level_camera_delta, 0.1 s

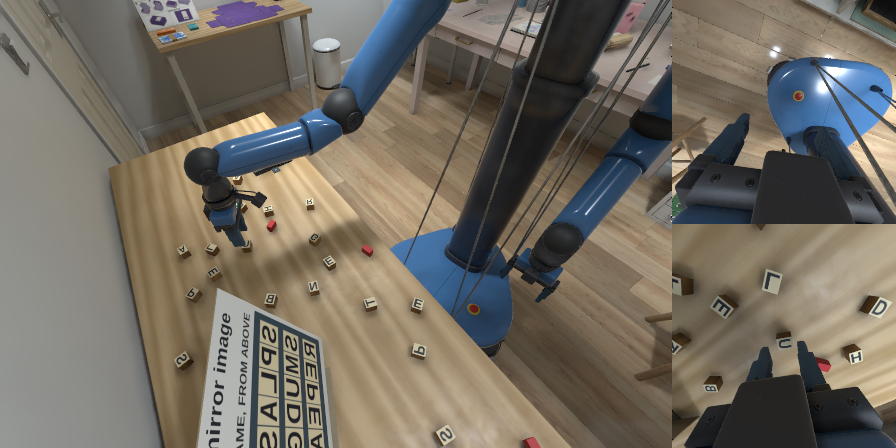R -280 603 471, 1 100 0, -9 0 100, 38. L 491 823 422, 0 100 0, -67 0 74, 94. Base. Camera 1448, -4 77 63, 100 6 0

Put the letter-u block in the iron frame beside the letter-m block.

R499512501 B500500500
